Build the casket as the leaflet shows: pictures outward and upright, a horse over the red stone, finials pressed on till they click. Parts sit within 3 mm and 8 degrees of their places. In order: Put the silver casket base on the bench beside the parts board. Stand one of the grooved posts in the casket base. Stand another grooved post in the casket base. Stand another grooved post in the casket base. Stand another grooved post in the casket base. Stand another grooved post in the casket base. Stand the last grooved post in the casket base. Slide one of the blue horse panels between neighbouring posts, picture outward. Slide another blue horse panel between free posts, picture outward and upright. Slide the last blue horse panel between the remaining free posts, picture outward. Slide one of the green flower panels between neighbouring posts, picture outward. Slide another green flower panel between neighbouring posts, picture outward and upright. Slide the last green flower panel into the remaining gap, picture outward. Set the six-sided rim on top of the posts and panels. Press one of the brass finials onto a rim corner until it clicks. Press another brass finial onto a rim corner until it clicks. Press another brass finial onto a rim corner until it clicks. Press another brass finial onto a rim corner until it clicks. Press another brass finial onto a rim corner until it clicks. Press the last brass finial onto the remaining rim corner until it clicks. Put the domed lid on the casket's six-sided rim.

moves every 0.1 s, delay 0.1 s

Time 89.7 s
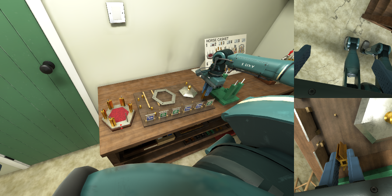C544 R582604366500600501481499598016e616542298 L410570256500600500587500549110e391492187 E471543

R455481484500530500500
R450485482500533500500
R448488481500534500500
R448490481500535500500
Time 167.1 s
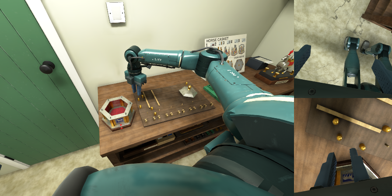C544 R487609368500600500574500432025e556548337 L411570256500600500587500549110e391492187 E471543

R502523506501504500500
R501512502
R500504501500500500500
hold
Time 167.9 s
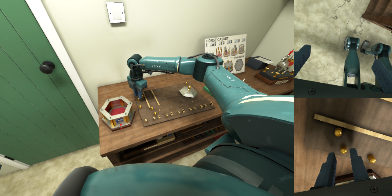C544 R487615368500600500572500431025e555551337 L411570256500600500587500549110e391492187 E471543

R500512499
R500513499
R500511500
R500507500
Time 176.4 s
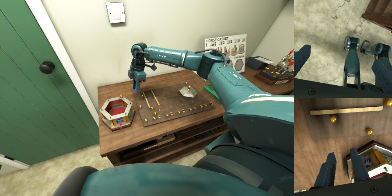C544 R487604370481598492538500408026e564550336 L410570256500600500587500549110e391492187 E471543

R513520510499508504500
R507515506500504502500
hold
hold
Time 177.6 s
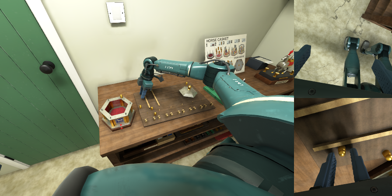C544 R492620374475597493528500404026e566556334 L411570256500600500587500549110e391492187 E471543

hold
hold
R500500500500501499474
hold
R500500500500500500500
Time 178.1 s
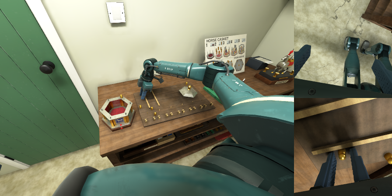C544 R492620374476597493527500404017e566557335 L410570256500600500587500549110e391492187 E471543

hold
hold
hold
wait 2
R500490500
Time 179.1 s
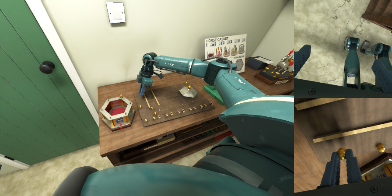C544 R490608371476597492533500406012e567552335 L411570256500600500587500549110e391492187 E471543

R483464462500480500500
R480470456500477500500
R480477455499476500500
R482484459499479500500e489491503
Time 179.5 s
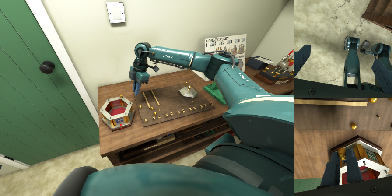C544 R482595352480597484564500423012e565548336 L411570256500600500587500549110e391492187 E471543

R485491465499482500500e487494503
R490499476500487500500
R493505485500492500500
R497506494
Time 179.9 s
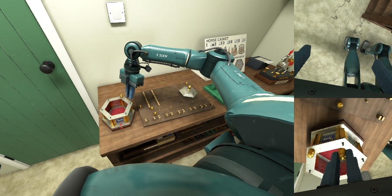C544 R478594343483597481575500434012e561547337 L410570256500600500587500549110e391492187 E471543

R499503498499499500500
hold
hold
hold
R500502500501500500500
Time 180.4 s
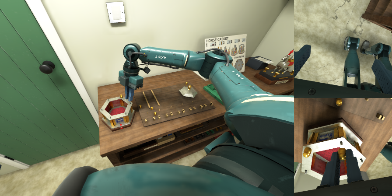C544 R478595343483597480576500435012e561547337 L411570256500600500587500549110e391492187 E471543

R500504499502500500500
R500505499
R500505500
R500506501
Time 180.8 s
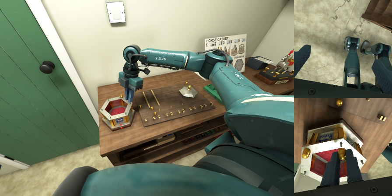C544 R478597342483597482576501435012e561548337 L411570256500600500587500549110e391492187 E471543

R500506501
R500505500
R500504500
R500504500
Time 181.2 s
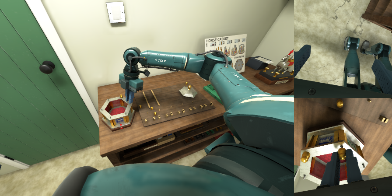C544 R478599343484597482576501435012e561549337 L411570256500600500587500549110e391492187 E471543

R500503500
R500502500
hold
hold
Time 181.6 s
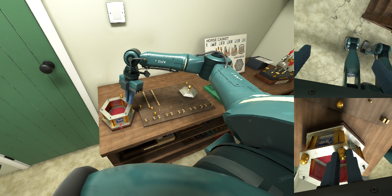C544 R478600343483597482576501435012e561549337 L411570256500600500587500549110e391492187 E471543

hold
R500501500
R500503500
R500505500
R500505500
R500505500
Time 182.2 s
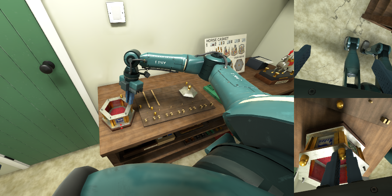C544 R478601343483597482576501435012e561550337 L411570256500600500587500549110e391492187 E471543

R500505500
R500507500
R500509500
R500511500
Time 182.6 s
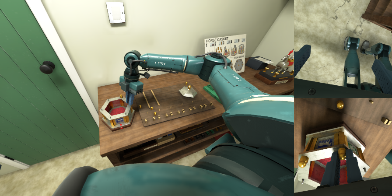C543 R478602343483597482576501435012e561550337 L410570256500600500587500549110e391492187 E471543

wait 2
R500508500
R500506500
R500503500
R500501500
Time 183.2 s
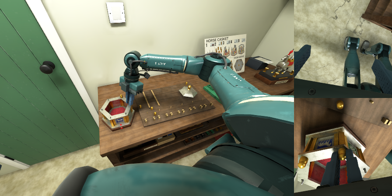C544 R478602343483597482576501435012e561550337 L410570256500600500587500549110e391492187 E471543

R500499500
R500498500
R500497500
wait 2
R500500500
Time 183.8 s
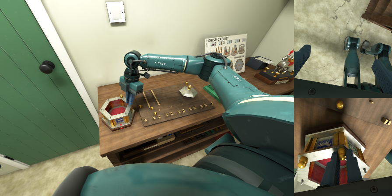C544 R478602342483597482576501435012e561550336 L411569256500600500587500549110e391492187 E471543

hold
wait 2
R500500500500500500514
hold
hold
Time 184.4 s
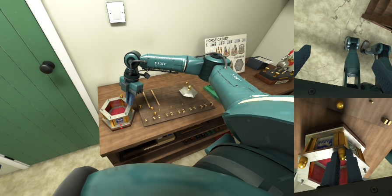C544 R478602342483597482576501435024e561550337 L410570256500600500587500549110e391492187 E471543

hold
R500496500
R500487500
R504479500501500500500
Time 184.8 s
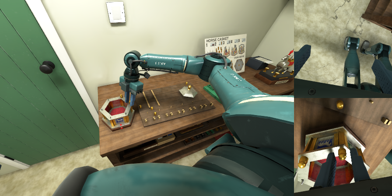C544 R478601342483597482576501435026e561549337 L411570256500600500587500549110e391492187 E471543

R514476499502501498500
R526484498504502496500
R539502496506502494500
R548519496507502493500
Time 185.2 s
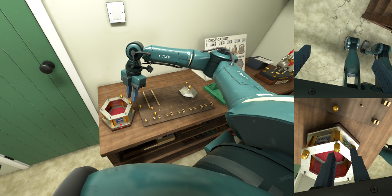C544 R485593342487598487574501433026e569546335 L411570256500600500587500549110e391492187 E471543

R549528496507502493500
R544530496507502493500
R537529496506501494500
R528525497504501495500
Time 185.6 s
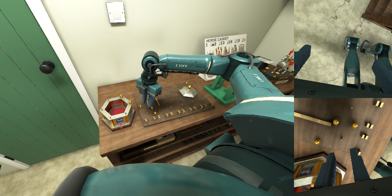C544 R505604340496600497573501431026e583548330 L410570256500600500587500549110e391492187 E471543

R517521498502501497500
R508515499
R503508500500500499500
hold
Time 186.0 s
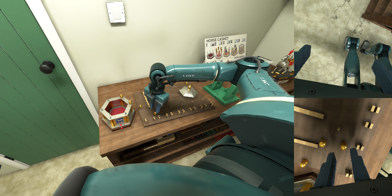C544 R511612339499600500572500431026e586550328 L411570256500600500587500549110e391492187 E471543

hold
R500504500
R501509501
R501512501
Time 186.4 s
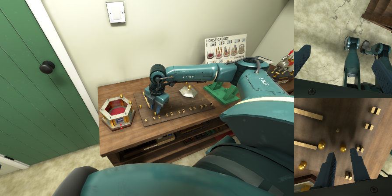C544 R511614340500600500572500431026e586551328 L411570256500600500587500549110e391492187 E471543

R501513501
R500514500
R500513500
hold
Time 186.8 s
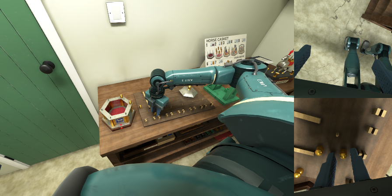C544 R511619340500600500572500431026e585553328 L411570256500600500587500549110e391492187 E471543

R500502500
R500500500501500500500
R500500500501500500474
hold
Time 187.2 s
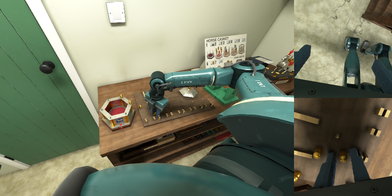C544 R511620340500600501572500431026e585553328 L411570256500600500587500549110e391492187 E471543

hold
hold
hold
hold
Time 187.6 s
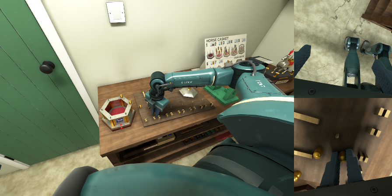C544 R511620340500600501572501431013e585553328 L411570256500600500587500549110e391492187 E471543

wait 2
R500490500
R498479499
R491468497e494486505
R482461494499499500500
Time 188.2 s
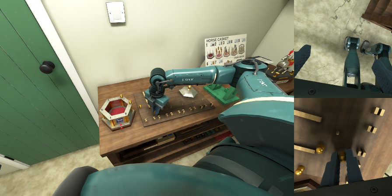C544 R510612339500600501572501431013e585550328 L410569256500600500587500549110e391492187 E471543

R470461489
R460465485500498500500
R452472482500498500500
R449477481500498500500
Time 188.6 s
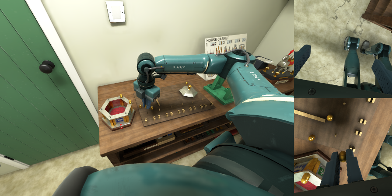C544 R495597334500600500574500432013e570545335 L410569256500600500587500549110e392492187 E471543

R452484482500498500500
R459490485500498500500
R471499489
R482505493500499500500
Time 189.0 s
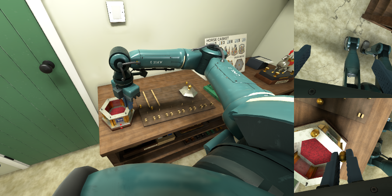C544 R478593327501600500575500434013e552544338 L411569256500600500587500549110e392492187 E471543

R492506497
hold
hold
R500500500
hold
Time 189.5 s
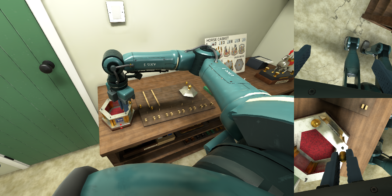C544 R476594326501600500576500435013e550544338 L410569256500600500587500549110e392492187 E471543

R500502500500500501500
R501504501
R501506501
R500506500
R500505500501501500500
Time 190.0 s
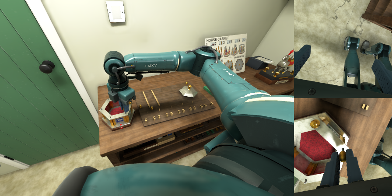C544 R476596327500600500576500435013e550545338 L410569256500600500587500549110e391492187 E471543

R500505500
R500505500500500500500
R500505500
R500505500
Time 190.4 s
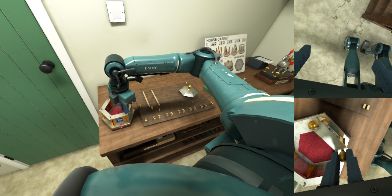C544 R476598327500600501575501434013e550546338 L410569256500600500587500549110e391492187 E471543

R500504500
R500502500
hold
hold
